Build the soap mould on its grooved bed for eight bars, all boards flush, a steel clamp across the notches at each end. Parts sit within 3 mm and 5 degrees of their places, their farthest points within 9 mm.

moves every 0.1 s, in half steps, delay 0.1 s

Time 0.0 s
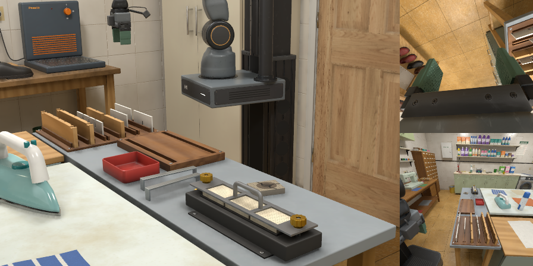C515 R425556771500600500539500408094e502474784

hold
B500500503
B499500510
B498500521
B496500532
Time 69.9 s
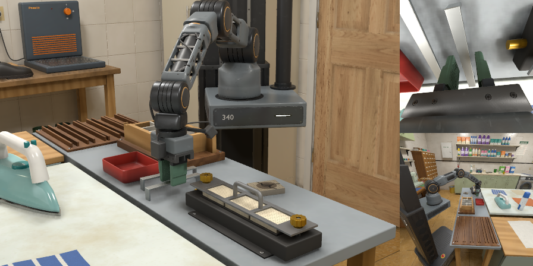C515 R482612544500600500562500421030e506525617

hold
hold
hold
hold
R500486500
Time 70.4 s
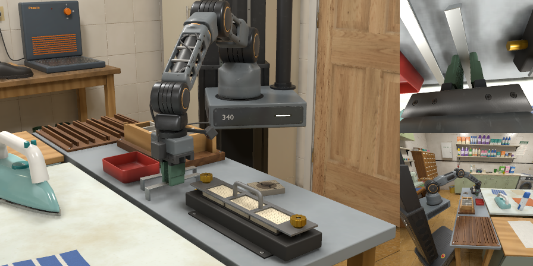C515 R482612544500600500562500421015e506526617

R501470504
R505452524
R509442550
R516438576500504500500
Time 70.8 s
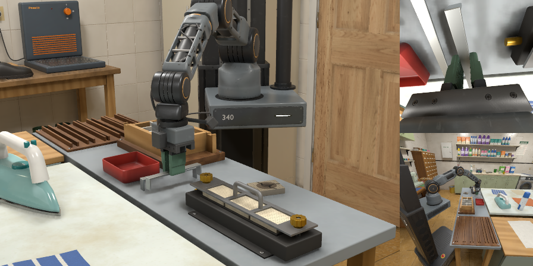C515 R483605548500600499562500421015e507520619

R519444595500508500500
R522452605502510499500
R523456609502508499500
R524464611
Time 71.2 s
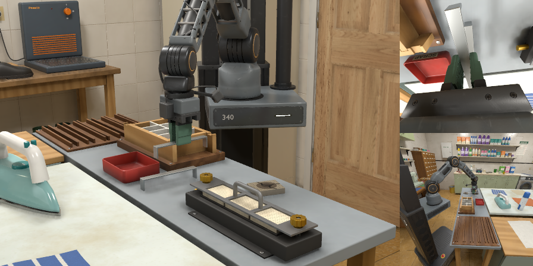C515 R487593569500600499557499418015e510498632

R522472611
R520490596
R516508576
R509522547
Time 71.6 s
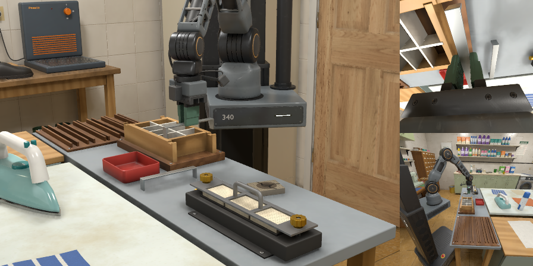C515 R491589590500600499557499418015e514485648

R504524523
R502516506
hold
hold
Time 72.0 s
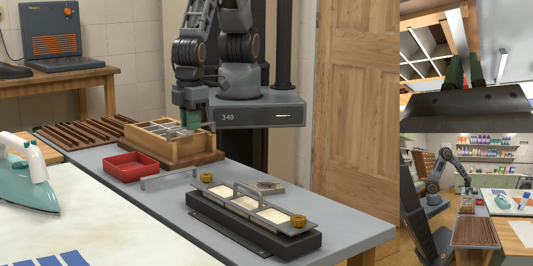C515 R492594595500600500557499418015e515484650

hold
R500504500
R500508500
R500510500
R500510500
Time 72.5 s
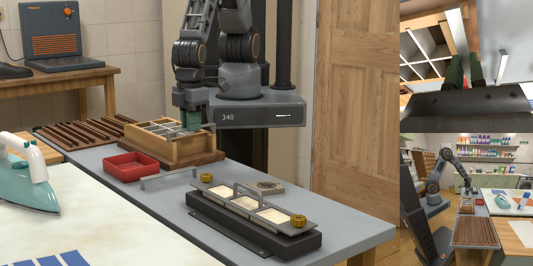C515 R492595595500600500557499418015e514484649

R499514498
R497516497
R497516497
R497516500
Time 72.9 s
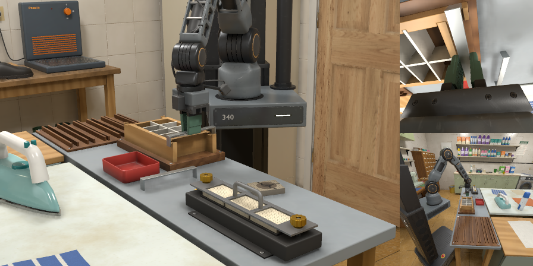C515 R492597595501600500557500418015e514485648

R497516500
R499516498
hold
hold
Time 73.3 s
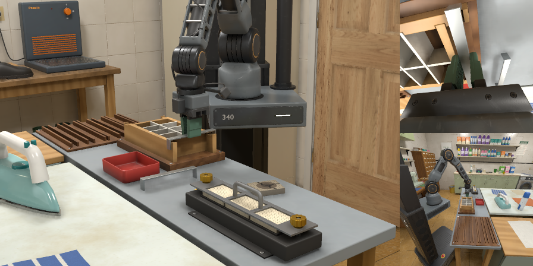C515 R492599595501600500557499418015e513486647

hold
R499504498500500500510
R499500498
hold
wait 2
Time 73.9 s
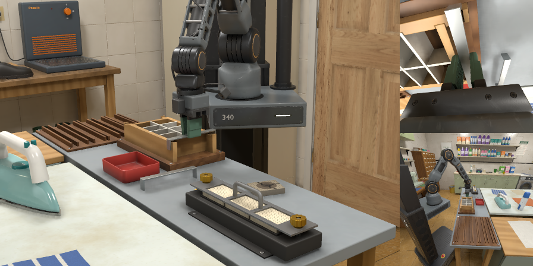C515 R492599595501600500557499418018e513486647

R500498500
R501492502
R501484502500500500481
R501488502
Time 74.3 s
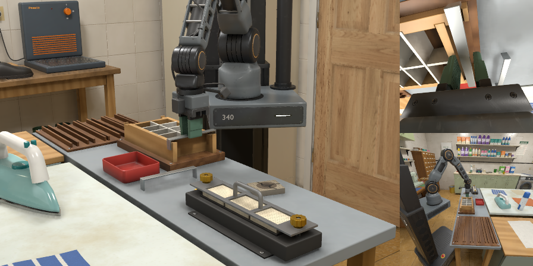C515 R492598595501600500557499418025e513486647

hold
hold
R500500500
hold
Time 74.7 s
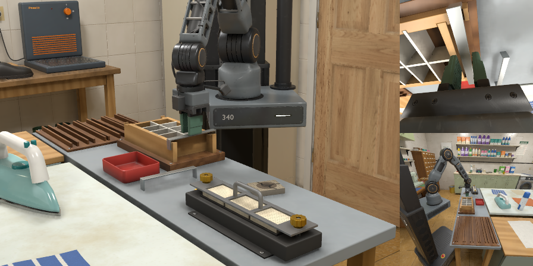C515 R492597595501600500557499418018e514485648

hold
hold
hold
R500504500
R500508500
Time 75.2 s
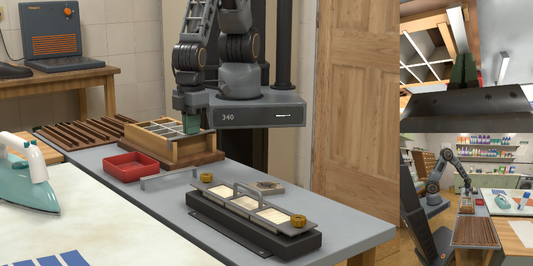C515 R492597595501600500557499418003e514485648

R500512500
R500512500
R500518500
R500520500
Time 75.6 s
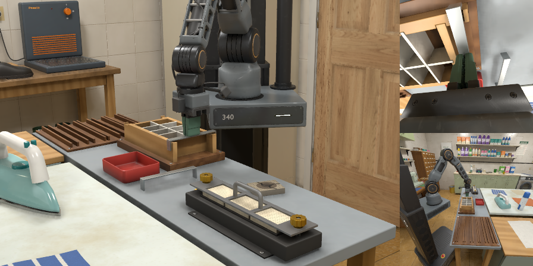C515 R492598595501600500557499418003e513486647

R500520500
R497520500
R490520495
R485520492
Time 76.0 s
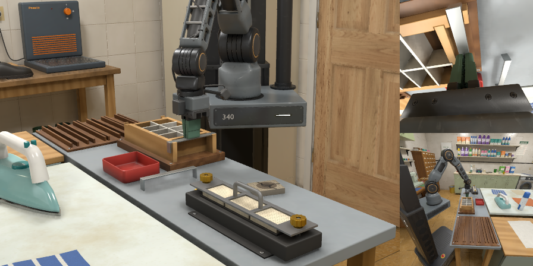C515 R492600595500600499557499418003e513486646

R484520490
hold
hold
R495512497
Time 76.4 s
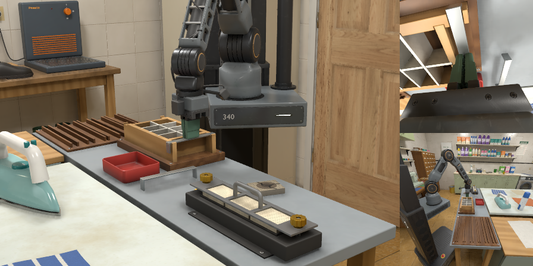C515 R492600595501600500557500418003e512487645

R501504502
R501490502
R499478493500500500529
R488476465
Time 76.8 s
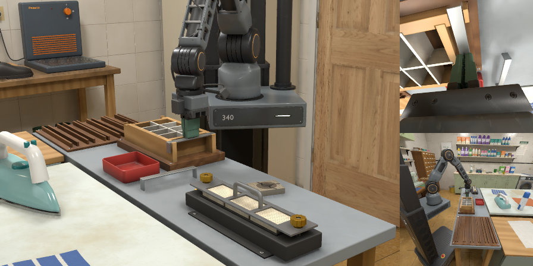C515 R492598595501600500557499417003e513486647

R477486433500502500500
R465508404501504502500
R459526388500506500500
R459540385
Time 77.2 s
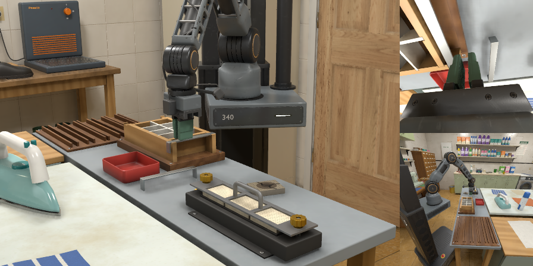C515 R486597579500600500555500416015e511491640

R461544396498504501500
R471544427
R484538461
R494522484
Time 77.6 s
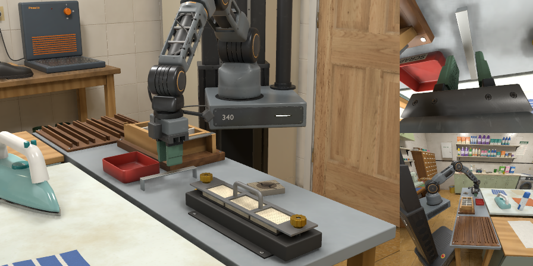C515 R479606560500600500553500415032e505509626

hold
hold
hold
R500512500
R499524498500500500469
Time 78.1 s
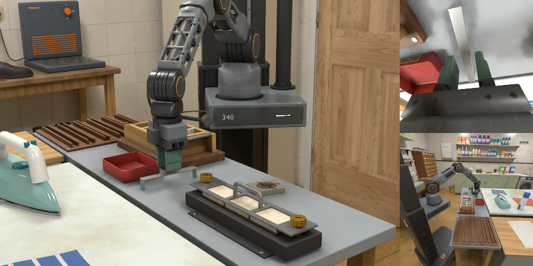C515 R479608559500600500553500415032e505512624

R499522498
R500512500
hold
hold
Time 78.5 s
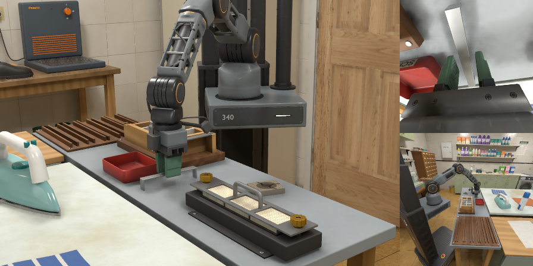C515 R479612558500600500553500415032e504514623

hold
hold
hold
hold
R498484501
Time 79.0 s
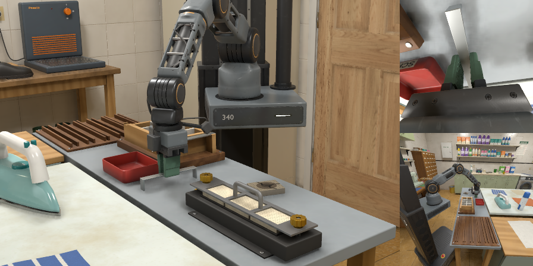C515 R479612558500600500553500415015e504514623

R498462504
R494434521
R490416543
R480420575
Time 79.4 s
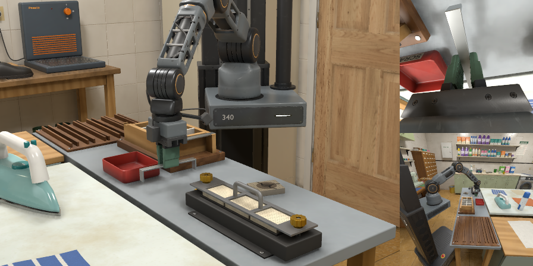C515 R478604560500600500553500415015e505508626

R475434603502500499500
R471452620
R471468625502498499500
R469480630
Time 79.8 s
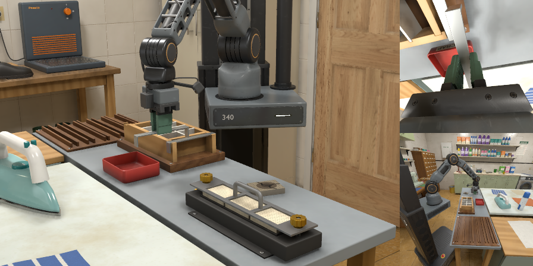C515 R473590580500600499553499415015e506492642

R469486630501496502500
R469490630501496502500
R468492631
R468496631502498499500
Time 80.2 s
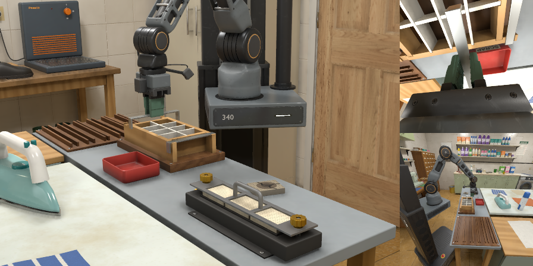C515 R467587608500600499555499417015e507482658

R469500630
R471514620501498502500
R474528604
R484534570
